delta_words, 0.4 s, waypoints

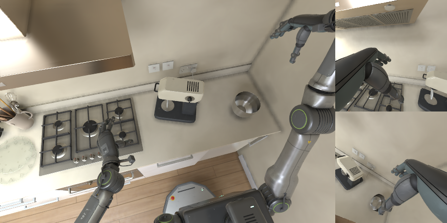R 474 485 536, 0 100 0, -25 0 97, 114, tips 18 -13 147, 25 124 148, 5 125 149, -15 125 145, -33 123 122. L -200 762 277, 22 71 67, 64 42 -65, 114, tips 18 13 147, 25 -124 148, 5 -125 149, -15 -125 145, -33 -123 122. Camera 1303, 2 89 45, 100 -2 0

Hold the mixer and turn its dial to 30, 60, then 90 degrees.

R right 0 L right 83 down 15 near 26 tipnear 8 cw 19 tipleft 2m500500500
